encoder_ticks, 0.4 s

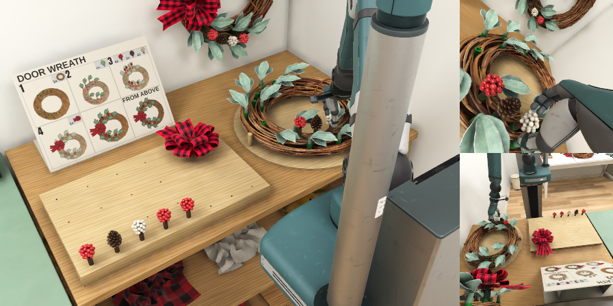R joints 37 38 117 -12 -10, 490 -318 94, -5 -9 -99, 87 -50 0, 47, tips 16 15 124, 24 77 125, 6 77 125. Torso joints 716. Base. Camera -347 540 940, 66 -40 -64, -54 -84 -3
2474,2476,3381,1911,1937,47,16,15,124,24,77,125,6,77,125,716,0,0,2048

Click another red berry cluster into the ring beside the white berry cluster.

2462,2409,3396,1962,1933,53,16,12,124,24,81,125,6,81,125,717,0,0,2048
